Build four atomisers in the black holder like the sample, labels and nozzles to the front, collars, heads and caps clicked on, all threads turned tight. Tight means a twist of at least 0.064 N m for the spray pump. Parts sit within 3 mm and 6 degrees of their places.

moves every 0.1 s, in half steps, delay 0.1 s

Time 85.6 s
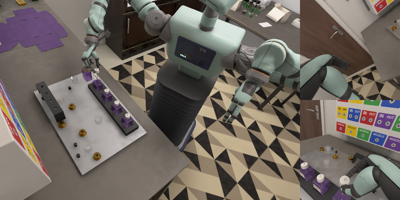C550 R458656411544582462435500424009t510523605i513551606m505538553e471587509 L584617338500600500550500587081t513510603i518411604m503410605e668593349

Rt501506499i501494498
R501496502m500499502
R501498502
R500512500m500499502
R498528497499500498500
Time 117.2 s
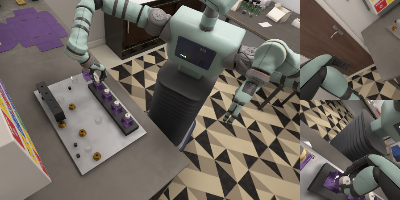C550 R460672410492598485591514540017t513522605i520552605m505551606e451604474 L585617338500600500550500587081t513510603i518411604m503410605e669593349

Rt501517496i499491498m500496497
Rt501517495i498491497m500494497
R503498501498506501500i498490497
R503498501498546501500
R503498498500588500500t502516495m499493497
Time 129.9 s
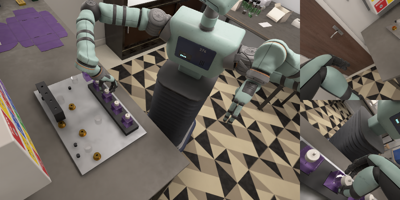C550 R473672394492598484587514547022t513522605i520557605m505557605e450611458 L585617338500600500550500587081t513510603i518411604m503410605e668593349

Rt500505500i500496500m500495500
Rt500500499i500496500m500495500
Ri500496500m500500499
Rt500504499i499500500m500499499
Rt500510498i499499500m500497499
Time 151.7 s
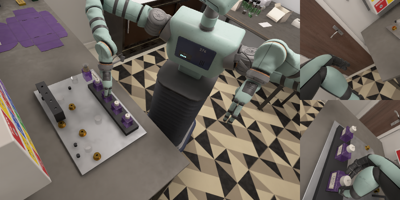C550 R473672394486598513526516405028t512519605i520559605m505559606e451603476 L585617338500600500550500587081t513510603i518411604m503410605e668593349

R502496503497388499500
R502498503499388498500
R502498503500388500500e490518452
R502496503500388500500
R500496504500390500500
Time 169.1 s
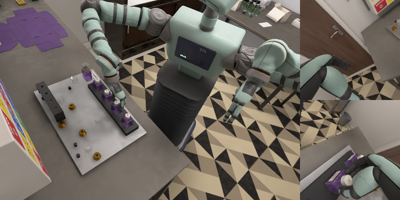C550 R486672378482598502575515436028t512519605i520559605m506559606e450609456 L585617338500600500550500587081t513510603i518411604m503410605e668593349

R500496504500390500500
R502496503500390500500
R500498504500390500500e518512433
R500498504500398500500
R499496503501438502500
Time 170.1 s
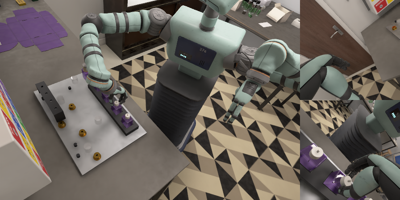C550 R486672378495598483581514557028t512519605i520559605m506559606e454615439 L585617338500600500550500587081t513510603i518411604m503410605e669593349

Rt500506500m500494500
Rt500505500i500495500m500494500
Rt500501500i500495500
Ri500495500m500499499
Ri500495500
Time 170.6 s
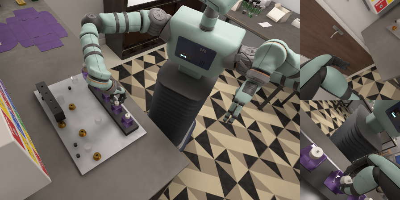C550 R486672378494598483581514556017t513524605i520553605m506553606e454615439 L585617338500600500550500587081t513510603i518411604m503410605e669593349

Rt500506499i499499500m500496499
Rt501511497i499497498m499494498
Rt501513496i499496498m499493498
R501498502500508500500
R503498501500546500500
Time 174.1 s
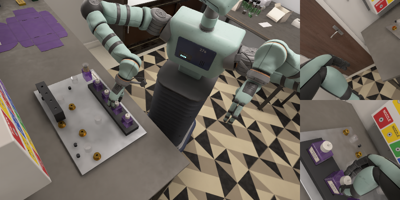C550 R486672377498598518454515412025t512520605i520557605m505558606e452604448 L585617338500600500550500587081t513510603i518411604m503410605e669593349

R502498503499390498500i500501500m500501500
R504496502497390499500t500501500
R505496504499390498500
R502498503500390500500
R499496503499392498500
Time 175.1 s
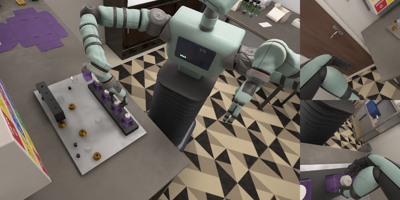C550 R486672377486598490599514501028t513519604i520559605m505560605e451614446 L585617338500600500550500587081t513510603i518411604m503410605e668593349

R499498505501398502500e519508439
R501496502501436502500
hold
R500498504498496501500
R499498503498500501500
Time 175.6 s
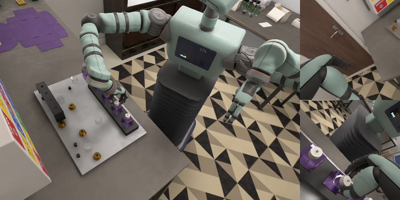C550 R487672378494599484581514557028t513519604i520559605m505560605e454615439 L585617338500600500550500587081t513510603i518411604m503410605e669593349

hold
Rt500502500i500497500m500497500
Rt500505500i500495500m500495500
Ri500495500m500495500
Rt500504500i500495500m500495500
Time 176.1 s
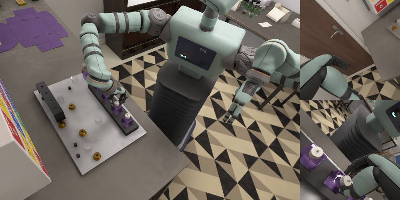C550 R487672378494598483581515556021t513522604i520556605m505556605e454615438 L585617338500600500550500587081t513510603i518411604m503410605e669593349

Rt500504500i500495500m500495500
Rt500499500i500494500m500495500
Rt500503499i500498499m500499499
Rt501509497i499497498m500497498
R499498503t501515496i499496498m500496498
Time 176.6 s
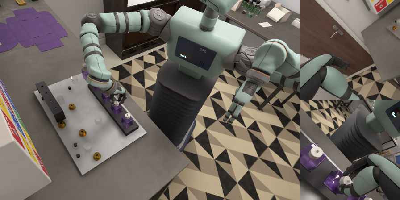C550 R487672378494598483581515556017t513522605i521551606m505552606e454615439 L585617338500600500550500587081t513510603i518411604m503410605e669593349

Rt501510498i499496499m500496499
R501496502500508500500m500496498
R503496501500546500500t500508498
R503498501500586500500
R501498502500606500500t501510497i499495498
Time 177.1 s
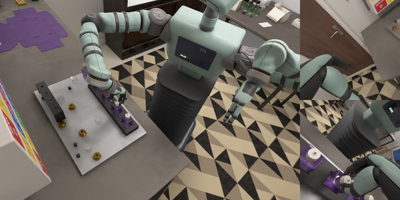C550 R487672377490598486592515535015t513525604i520552605m506552605e452614444 L585617338500600500550500587081t513510603i518411604m503410605e669593349

R501496502500610500500t501511497i499494498m499495498e488478554
R502496499498610501500t502512496m499494498
R501496497498610501500
R501496497497610499500
R501496497497608499500
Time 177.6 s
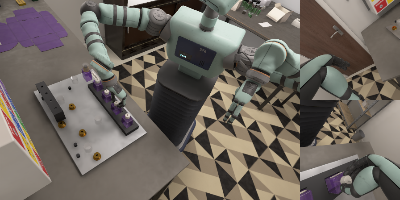C550 R486672377481598502577516439014t512525604i520552605m505552605e450607456 L585617338500600500550500587081t513510603i518411604m503410605e669593349

R499496498497608499500
R500496500500610500500
R500496500500610500500
R499496498498610501500e511486449
R497496499498610501500
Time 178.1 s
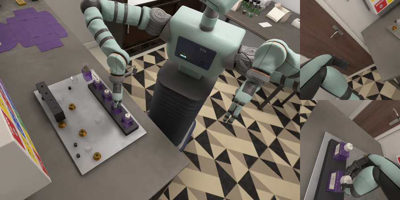C550 R486672377492598516488515402014t512526604i520552605m505552605e452603450 L585617338500600500550500587081t513510603i518411604m503410605e668593349

R497496502500610500500
R498496504500610500500
R498496504500604500500
R499496503501566502500
hold
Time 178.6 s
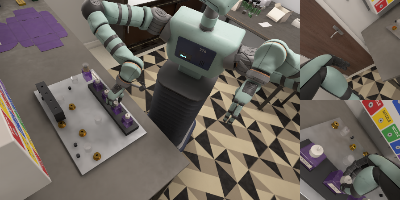C550 R486672377509598515412515455014t512526604i520552605m505552605e458597434 L585617338500600500550500587081t513510603i518411604m503410605e668593349

hold
Rt503512497i498493498
Rt503509497i499495498m500495498
Rt501503499i500498499m500498499
Rt499500500i500501500m500501500
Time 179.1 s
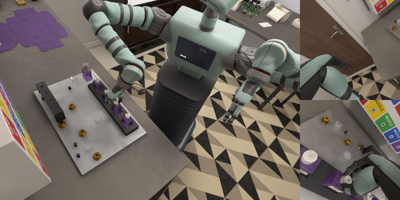C550 R486672377509598515410514458014t513525604i520552605m505552605e459597434 L585617338500600500550500587081t513510603i518411604m503410605e669593349

R501498502500498500500t499499500i500501500m500502500
R501498502500490500500t500499500i500502500m500502500
R501496502499452498500t500498500i500502500m500502500
R503496501499412498500t500496500i500504500m500504500e471522557
R504498502500394500500
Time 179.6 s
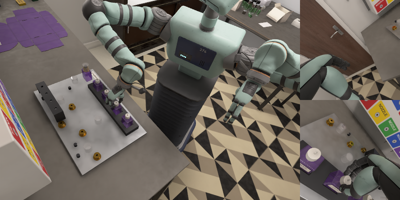C550 R486672377505598517424515437020t512523604i521555605m505555605e455600440 L585617338500600500550500587081t513510603i518411604m503410605e669593349

R503498505500392500500i500503500m500503500
R503498505499392498500i500502500
R504496502499390498500
R504496502497388499500t501500500
R502498503497390499500
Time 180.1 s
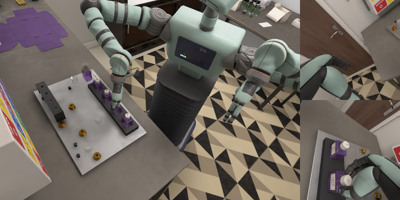C550 R487672377488598514514516402027t512520604i521559605m505559605e451605455 L585617338500600500550500587081t513510603i518411604m503410605e669593349

R500498504499390498500
R502496503500390500500
R502496503500390500500
R500498504499390498500
R500498504499390498500
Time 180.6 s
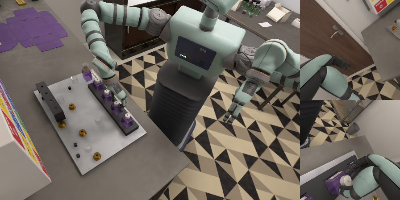C550 R486672378482598497591515462027t513520604i521559605m505559605e450611452 L585617338500600500550500587081t513510603i518411604m503410605e668593349

R502496503500390500500e512520442
R500496504500392500500
R500496504500400500500t500499500
R499496503501436502500
R501498502499476503500
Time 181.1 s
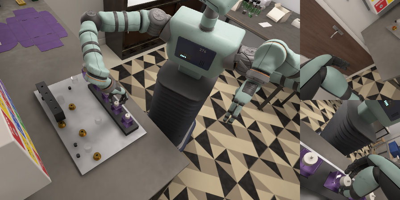C550 R487672378494599484584514553027t513520604i521559605m505559605e454615439 L585617338500600500550500587081t513510603i518411604m503410605e668593349

hold
hold
Rt500502500i499498500m501497500
Rt500504500i499495500m501495500
Rm500495500
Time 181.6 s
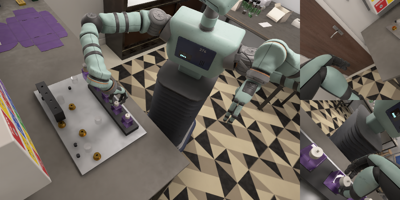C550 R487672378494598483581515557025t513520604i520558605m505558605e454615439 L585617338500600500550500587081t513510603i518411604m503410605e669593349

Rt500503500i500495500m500495500
Rt500503500i500495500m500495500
R499496503t500503500i500495500m500495500
Rt500501500i500499500m500499500
Rt501507498i500498499m500497498
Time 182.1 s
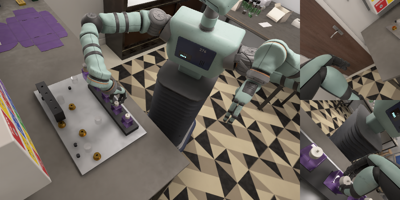C550 R486672378494598483581515557017t513522605i520552606m506552606e454615439 L585617338500600500550500587081t513510603i518411604m503410605e669593349

Rt501513497i499496498m499495497
Rt501513496i499495498m499494497
R501498502500508500500t501513496i499493498m500493497
R503498501500546500500e494492520
R503496501500588500500
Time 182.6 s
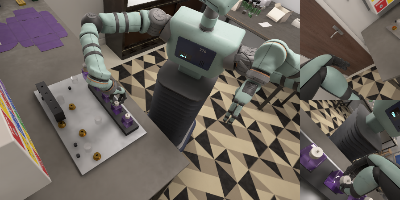C550 R487672378493598484585514551015t513524604i520552605m505551605e453614441 L585617338500600500550500587081t513510603i518411604m503410605e669593349

R501496502500606500500
R502496499500610500500
R502498499498610501500
R499498498498610501500e496470540
R499496498499610498500
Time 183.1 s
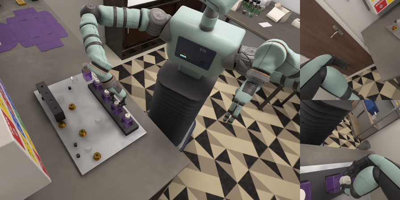C550 R487672377482598498589516457015t512524604i520551605m506552605e450608454 L585617338500600500550500587081t513510603i518411604m503410605e669593349

R500496500499610498500
R500496500498610501500
R497496499498610501500
R497496499498610501500
R497496499498610501500
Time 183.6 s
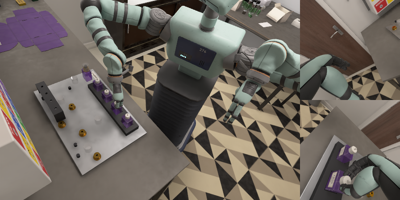C550 R486672377489598514508515402015t512524604i520551605m506552605e451603453 L585617338500600500550500587081t513510603i518411604m503410605e668593349

R497496499498610501500e519482435
R498496501500610500500t503513497m499492497
R498496504501610502500
R498496504501602502500
R499496503499564503500
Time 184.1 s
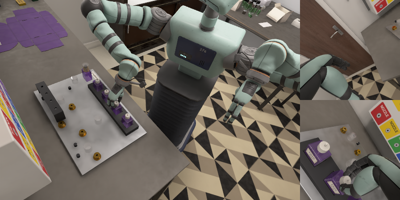C550 R486672377507598517420515443015t513524604i520551605m506551605e458597436 L585617338500600500550500587081t513510603i518411604m503410605e668593349

hold
R499496503501504502500
hold
hold
R501496502t502510497i499495498m500495498
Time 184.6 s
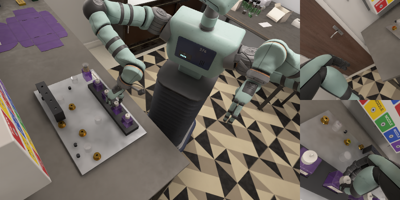C550 R486672377509598515410514459014t513524604i520551605m505551605e459596434 L585617338500600500550500587081t513510603i518411604m503410605e669593349

R501496502500498500500t501503499i500498499m500498499
Rt500499500i500501500m500501500
R501496502500490500500t500499500
R503496501502450499500t500499500i500502500m500502500
R504498502501410497500t500498500i500503500m500502500
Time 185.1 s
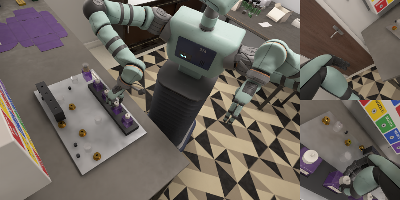C550 R486672377508598516412514455018t513522605i521553605m506553606e459596434 L585617338500600500550500587081t513510603i518411604m503410605e669593349

R502498503499394498500t500495500i500506500m500507500e468530571
R502498503498390501500t500496500
R505498504500388500500t500499500
R504496502499388498500m500501500
R504496502499386498500i499501500
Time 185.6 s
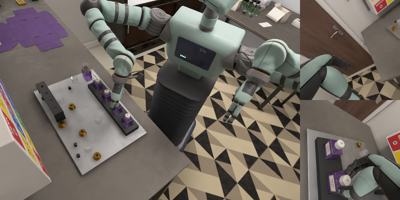C550 R486672377490598516495516401028t513519604i521559605m506560606e451604454 L585617338500600500550500587081t513510603i518411604m503410605e668594349

R503496505499388498500
R502498503499388498500
R500498504499390498500
R500496504499388498500
R502496503499388498500
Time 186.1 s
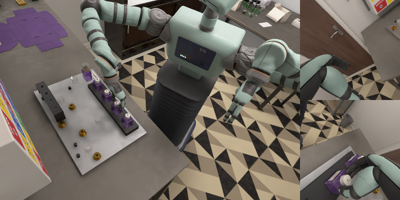C550 R486672378482598500583515447028t513519604i520560605m506559606e450609454 L585617338500600500550500587081t513510603i518411604m503410605e668594349

R502498503500388500500e510520443
R500498504500388500500
R500496504500388500500
R500496504500396500500
R499498503501436502500
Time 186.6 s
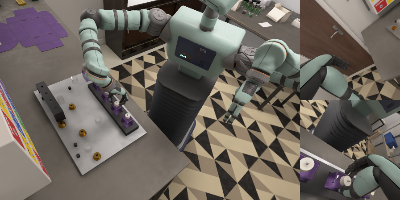C550 R486672378491598485592514537028t513519604i520560605m506559605e453613442 L585617338500600500550500587081t513510603i518411604m503410605e668593349

R499498503499478503500
R499496503499496503500
hold
hold
Rt500503500i500497500m500497500
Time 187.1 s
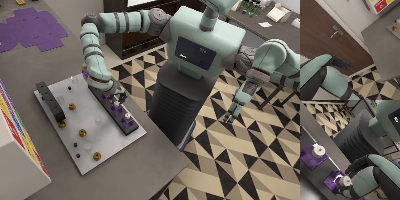C550 R486672378495598483577515562028t513519604i520560605m506559605e454614437 L585617338500600500550500587081t513510603i518411604m503410605e669593349

R501498502t500505500i500495500m500494500
hold
Rt500504500i500495500m500494500
Rt500504500i500495500m500494500
Rt499499500i500495500m500499500
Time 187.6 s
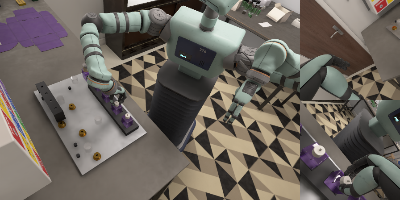C550 R486672378495598483577515562017t513523605i520553605m506553606e454614437 L585617338500600500550500587081t513510603i518411604m503410605e669593349

Ri500495500m500500499
Rt500507498i500498499m500496498
Rt501515496i499496498m499492497
Rt502517495i499496498m499492497
R501496502500508500500t501515496i499495498
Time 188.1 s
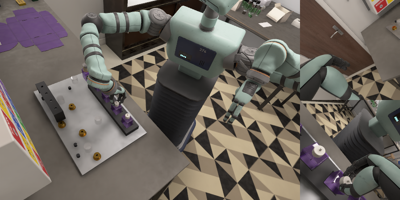C550 R486672378495598483577515562014t513524604i520551605m505552605e454614437 L585617338500600500550500587081t513510603i518411604m503410605e669593349

R503496501500546500500i499494498m500492497
R503498501500586500500m500491497e485492544
R503498501500606500500t501515495
R500498500500610500500t501517495i499494498m499490496
R502498499498610501500t501518494i499493498m499489495
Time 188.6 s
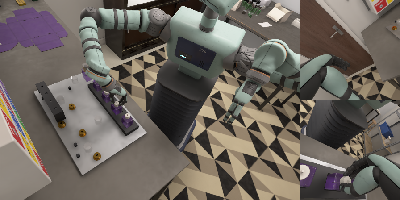C550 R487672378485598490599515503014t513525604i520551605m505552606e452612446 L585617338500600500550500587081t513510603i518411604m503410605e668594349

R502498499498610501500t501519494e495472543
R501496497497610499500m500488495
R499496498499610498500t501519493i499493497
R499496498499610498500
R500498500498608501500
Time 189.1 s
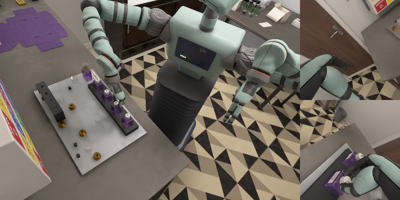C550 R486672377485598509544515411013t514526604i520550605m506552606e451604456 L585617338500600500550500587081t513510603i518411604m503410605e668594349

R498498501498610501500
R497496499498610501500
R497498499500610500500e517482439
R497498502500610500500
R498496504501610502500
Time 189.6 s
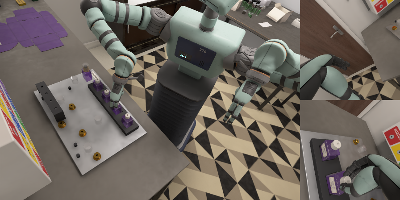C550 R486672377501598517447515417013t512526604i520550604m506553606e454600444 L585617338500600500550500587081t513510603i518411604m503410605e668593349

R498498504501602502500
R498498504501564502500
R499496503501524502500t507518494m499486494
hold
Rt509518494m498486493
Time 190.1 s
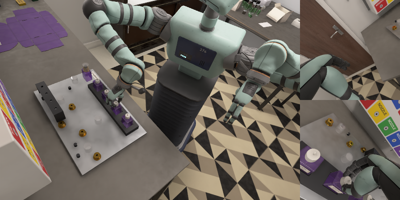C550 R486672377508598516413515452013t509526604i521549604m507553606e459596435 L585617338500600500550500587081t513510603i518411604m503410605e669593349

Rt507514496i498496499m498489495
Rt502505499i499499500m500496499
Rt499500500i500501500m501501501
R500496504500500500500t499499500m501502500
R500496504500498500500t500499500i500502500m500502500
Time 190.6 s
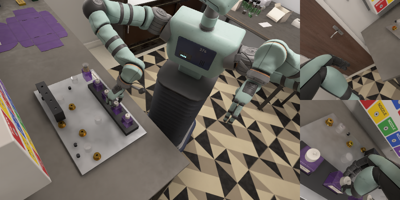C550 R486672377508598516413515452016t508524604i520551605m506554607e459596435 L585617338500600500550500587081t513510603i518411604m503410605e669593349

Rt500498500i500502500m500503500
R501494502t501495499i500506500m500507499
R500474500t503492500i500510500m500508499
R500454500t503494500
R506458499500492500500t503497501m499503500
